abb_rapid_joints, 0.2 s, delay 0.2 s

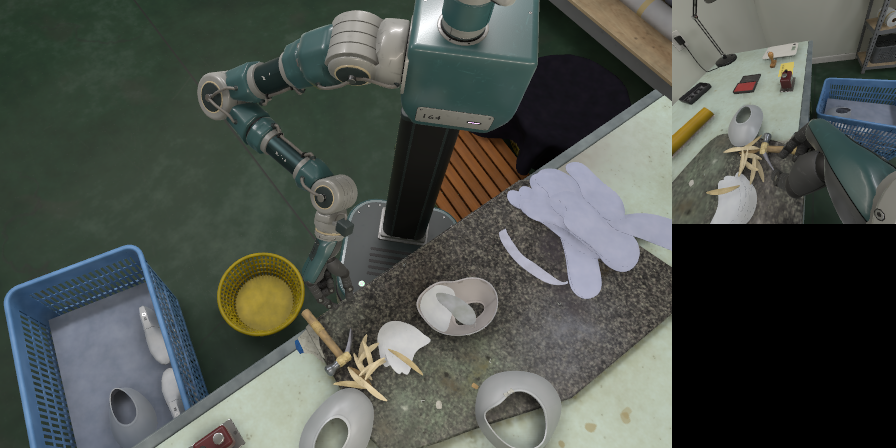R joints -11 54 -34 138 -6 -66 134, 390 -140 873, 43 58 -69, 63 -74 -23, 10, tips 15 29 124, 15 64 126, 6 44 75, -10 40 66, -21 39 60. Torso joints 736. Camera 739 -87 1978, -42 -7 -90, -17 99 0
MoveAbsJ [-10.5,54.5,-34.3,138.0,-6.4,-65.8,133.9], vmax, fine, tool0;
g_MoveTo 9.5;
Set_thumb [15.2,29.5,124.1];
Set_index [15.0,63.8,125.6];
Set_middle [6.3,44.1,74.5];
Set_ring [-9.5,40.4,66.1];
Set_little [-21.0,38.7,59.8];
Set_torso [736.3];

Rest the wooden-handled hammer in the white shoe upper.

MoveAbsJ [-14.6,61.1,-31.1,133.5,-16.0,-53.2,136.0], vmax, fine, tool0;
g_MoveTo 9.7;
Set_thumb [15.1,29.1,124.5];
Set_index [14.6,64.2,125.6];
Set_middle [6.3,44.0,74.5];
Set_ring [-9.6,40.5,65.4];
Set_little [-20.7,38.7,59.8];
